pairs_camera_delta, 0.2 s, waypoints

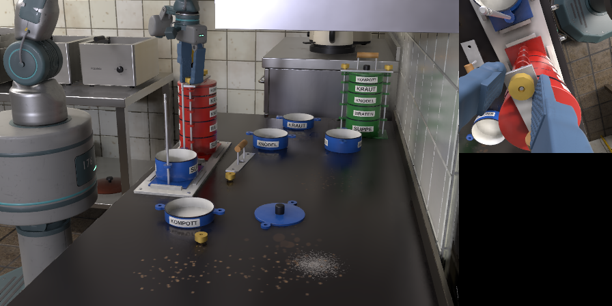R -117 -205 1464, -4 93 37, -65 -30 70, 33. Base. Camera 505, 0 -95 -32

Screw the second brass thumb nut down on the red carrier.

position x=-4 y=+2 z=-6 rotation rx=-0.1 ry=-29.9 rz=-9.9 | base forward=+0 left=+0 turn_left=+0.0
